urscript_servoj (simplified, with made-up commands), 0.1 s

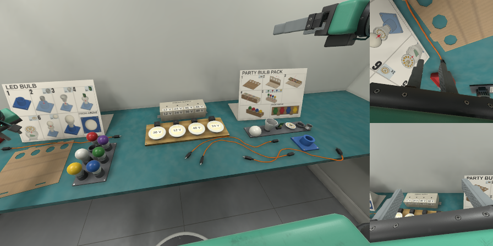R joints 69 77 -17 129 -102 73 38, 500 -354 486, 93 26 -27, 25 -97 -6, 110. L joints 49 66 -32 85 -131 92 60, 628 656 120, 29 35 -89, -83 56 -5, 28. Torso joints 543. Base. Camera 136 -12 540, 73 -11 -68, -15 -99 0
right: servoj([1.2100, 1.3364, -0.2925, 2.2443, -1.7854, 1.2685, 0.6658])
right: rq_move(0)
left: servoj([0.8498, 1.1546, -0.5525, 1.4806, -2.2857, 1.6045, 1.0516])
left: rq_move(189)
set_torso([0.543])
set_base([0.000, 0.000, 0.0000])

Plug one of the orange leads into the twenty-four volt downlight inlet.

left: servoj([0.8823, 1.0981, -0.6165, 1.3215, -2.4909, 1.5751, 1.1605])
set_base([0.000, 0.000, -0.0002])
